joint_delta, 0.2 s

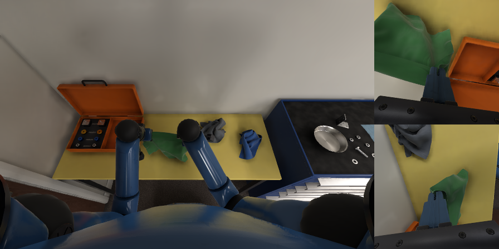R joints -37 6 122 -14 -110 -60, 442 -5 242, 37 0 -93, -93 0 -37, 2. L joints -5 -4 134 -2 -107 4, 441 193 242, 38 0 -92, 0 100 0, 3. Torso joints 775. Base. Head 0 57. Camera 99 0 887, 54 0 -84, 0 -100 0

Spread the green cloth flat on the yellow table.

R515536487486508478498 L505547486500496494501 B500500500
